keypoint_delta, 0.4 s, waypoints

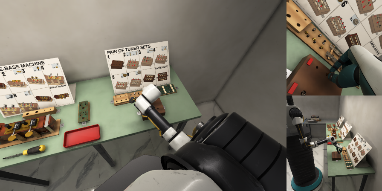R 37 681 507, 20 98 6, -26 0 96, 0, tips 15 39 125, 16 55 126, 6 44 66, -10 41 59, -21 40 53. Base. Head -38 52. Camera 747, 0 78 62, 100 0 0

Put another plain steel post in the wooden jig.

R499508499501499501501499501t501507498i501493498m500500500r500500501l500500501 B500500500
